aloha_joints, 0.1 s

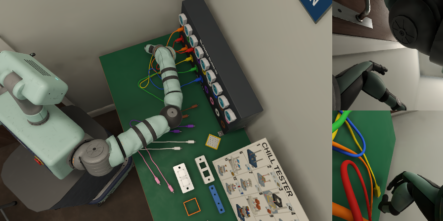R joints 88 41 -69 72 119 -44 -77, 676 -9 830, 61 21 -76, -33 95 0, 6, tips 15 26 89, 15 53 90, 5 36 61. L joints -30 23 -18 144 0 80 27, 238 229 1001, 48 -50 72, -5 -83 -55, 81, tips 13 10 103, 18 -89 104, 3 -90 105. Torso joints 138. Base. Camera 187 -480 1875, 24 20 -95, 63 -78 0
[-0.524, 0.409, -0.313, 2.508, -0.002, 1.389, 0.479, 1.00, 0.013, 0.010, 0.103, 0.018, -0.089, 0.104, 0.003, -0.090, 0.105, 1.539, 0.722, -1.207, 1.259, 2.079, -0.764, -1.338, 0.08, 0.015, 0.026, 0.089, 0.015, 0.053, 0.090, 0.005, 0.036, 0.061, 0.138, 0.000, 0.000, 0.000]

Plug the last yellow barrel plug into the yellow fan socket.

[-0.524, 0.409, -0.313, 2.508, -0.002, 1.389, 0.479, 1.00, 0.013, 0.010, 0.103, 0.018, -0.089, 0.104, 0.003, -0.090, 0.105, 1.520, 0.717, -1.203, 1.255, 2.072, -0.757, -1.353, 0.02, 0.015, 0.027, 0.088, 0.015, 0.052, 0.089, 0.005, 0.037, 0.061, 0.138, 0.000, 0.000, -0.001]
